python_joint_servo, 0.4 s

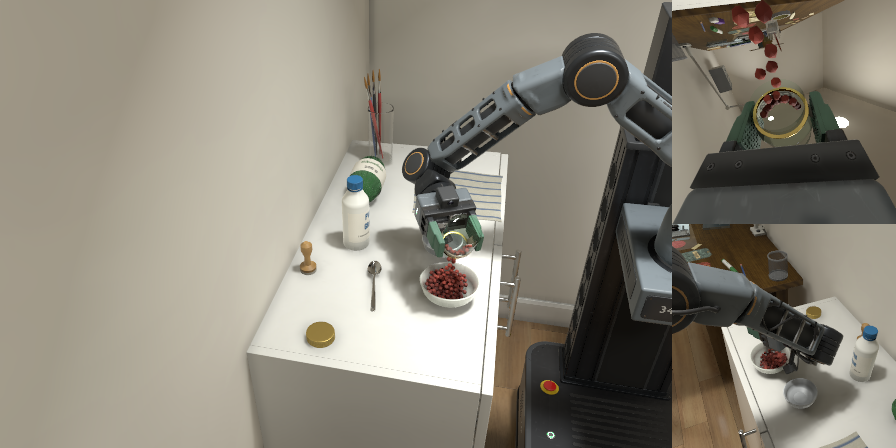R joints 88 46 89 65 97 -139, 245 -432 147, 88 42 -20, -43 90 1, 58. Torso joints 444. Camera 1096 -401 790, -78 -23 -58, -25 97 -4
arm.servo_j([1.533, 0.801, 1.561, 1.131, 1.701, -2.425])
arm.gripper.move(0.058)
torso.move(0.444)

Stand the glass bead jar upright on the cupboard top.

arm.servo_j([1.553, 0.814, 1.560, 1.185, 1.752, -2.421])
arm.gripper.move(0.047)
